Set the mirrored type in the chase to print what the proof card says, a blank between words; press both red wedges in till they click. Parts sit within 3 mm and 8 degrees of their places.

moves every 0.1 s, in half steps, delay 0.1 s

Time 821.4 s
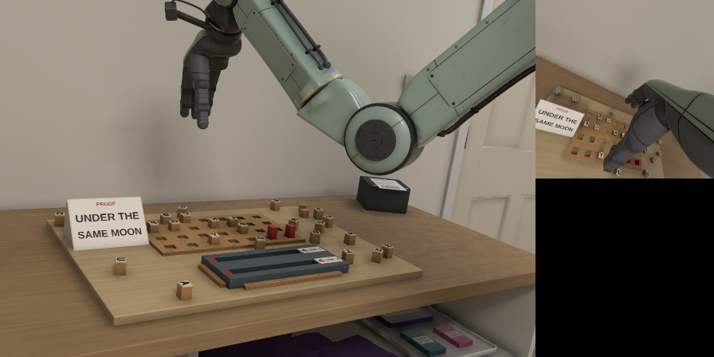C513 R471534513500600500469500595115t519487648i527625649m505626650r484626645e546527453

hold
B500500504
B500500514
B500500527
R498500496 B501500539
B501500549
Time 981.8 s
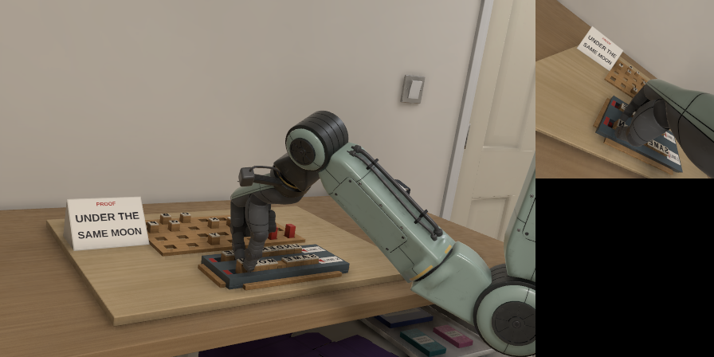C513 R501587475497600504454495589005t520539649i521573651m508554576r487552568e591574422

R503504501t500499500i500501500
Ri500501500
Rt500497500i500503500
R500496500t500494500i499507499m500499503r500498503
R500492500t500493500i499507499m500500505r500497507
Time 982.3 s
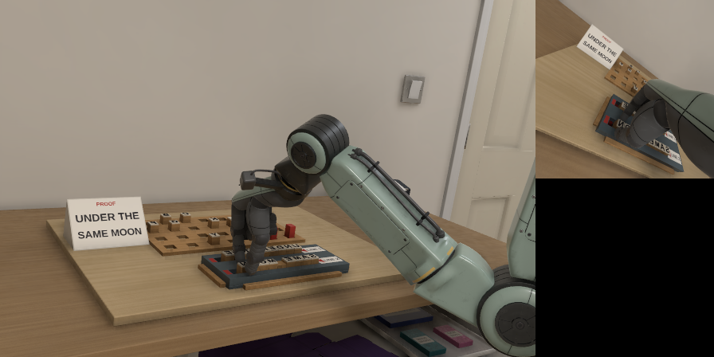C513 R502587475497600504454495589011t520535649i521576651m508553576r487552568e591574422

R500476500t500496500m500497507r500497508
R503462507m500499508r500498507
R515470546m500501505r500499505
R530488587497498499500i500499500m500501505
R538496608497498499500r500500502
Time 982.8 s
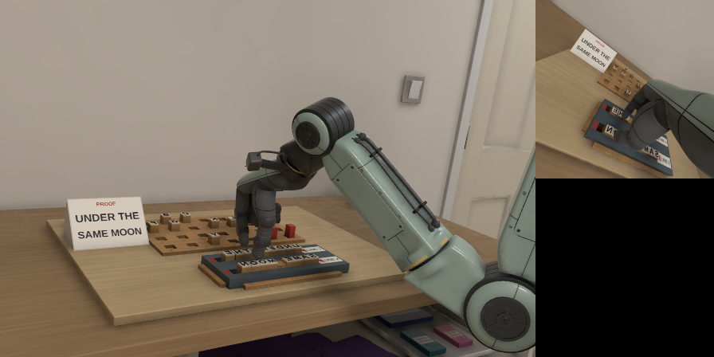C513 R506581488498600503453496588017t519531649i521581650m508552587r487548579e587573425

R540498611497498499500m499500503
R538498612499498498500
R540496611499498498500
R540498611499498498500m500500501
R539498614499498498500
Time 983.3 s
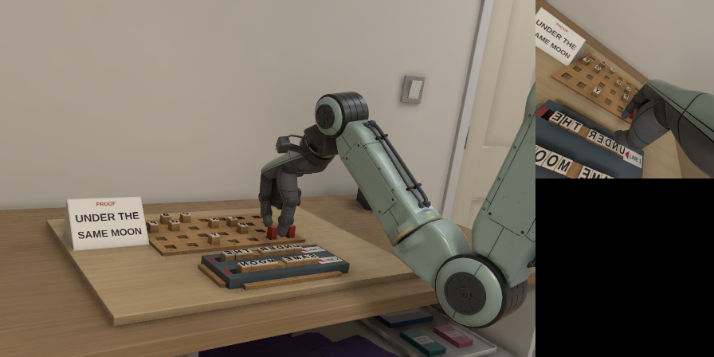C513 R516580515499600500451499587016t519531649i521581650m508552589r487548579e582571438

R537496610499498498500
R534498598501498497500
R522512564
R510524528502500499500
R502520506
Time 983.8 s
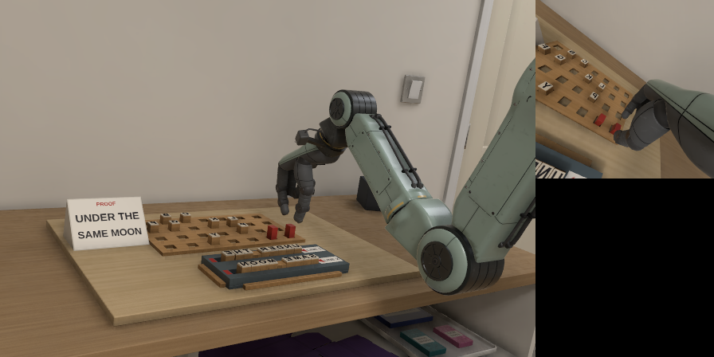C513 R523582537500600499450501587016t519531649i521581650m508552589r487548579e580568449

hold
hold
R500500500
R500502500t500503500i500498500
R501514502t500506500i500495500
R501524502
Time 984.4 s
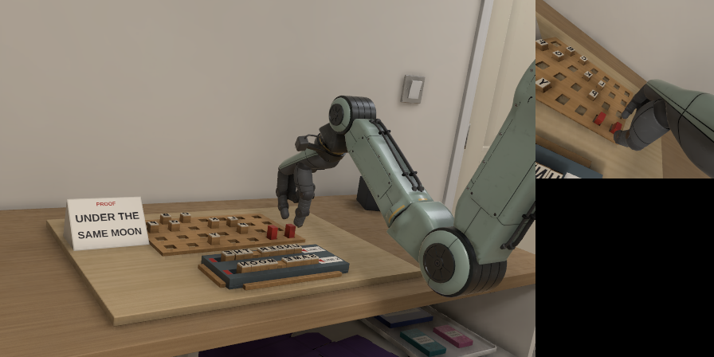C513 R523584537500600500450500587014t520533649i521580650m508552589r487548579e581568448

R503524501501500502500t500505500i500495500
R502516499t500505500i500495500
R500508500t500505500i501495500
Rt500505500i501495500
Rt500503499i500497499m500500499
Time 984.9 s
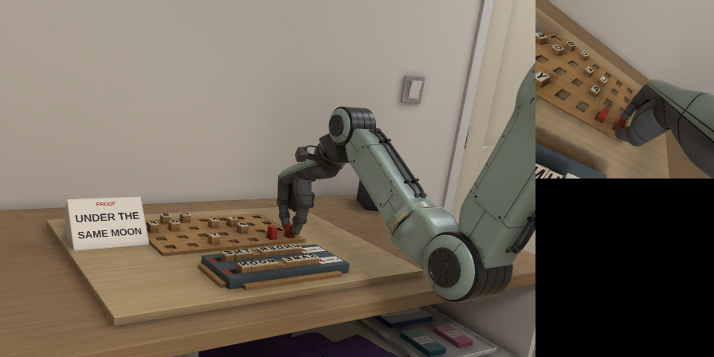C513 R523588537500600500450500587005t520539649i521573651m508552590r487548579e582569447

Rt500505498i500495498m500500496r500501497
R500498500t501507497i501493497r500500496
R500480500t501510497i501491497m500500496
R499456498m500500496r500500497
R493428488i501491497m500500496r500500497
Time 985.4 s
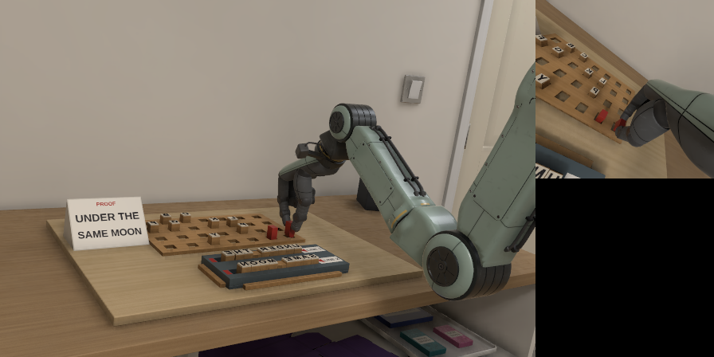C513 R523582537499600500450500587003t520540648i521572650m508553584r487549575e581568448

R482410473503500501500m500500496r500500497
R466424445t501510497m500500496r500501497
R451450419503500503500r500501497
R442476403506500504500m500500497r500501497
R441492399506500504500m500500497r500501497
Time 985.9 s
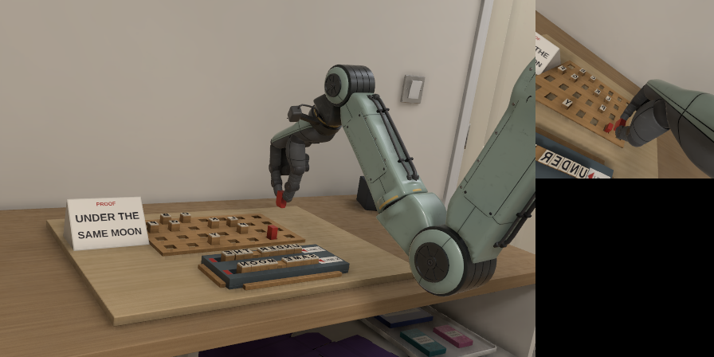C513 R513567520497600505450495587003t520540648i521573650m508553579r487549570e576568445

R440500397504500505500
R438502398504500505500m500501498r500501498
R439504400506500504500
R442512403506500504500
R449534415504500505500
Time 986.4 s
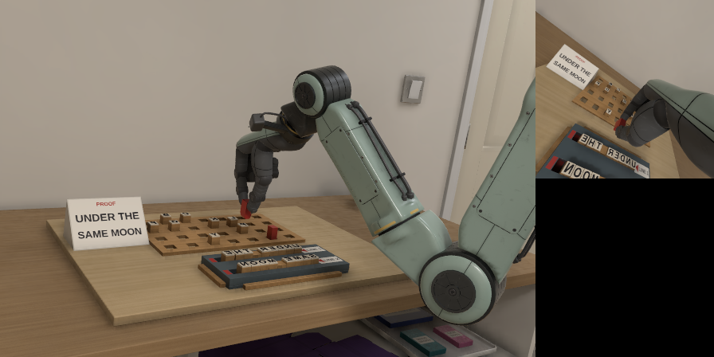C513 R495569490493599512451486586004t520541648i521573650m508554576r487551567e577571431

R462556434502498504500
R478558464
R493550488499500503500
R500530500
hold
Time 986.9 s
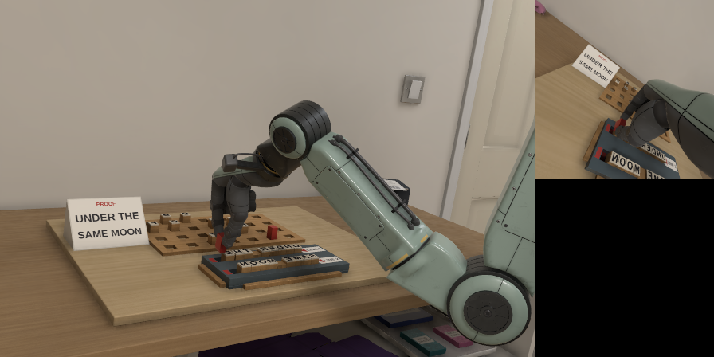C513 R491581483491599512451485586004t520541648i521573650m508554576r487551567e583573425

hold
hold
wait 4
R500506500502500499500
R500514500504500498500
R502514499
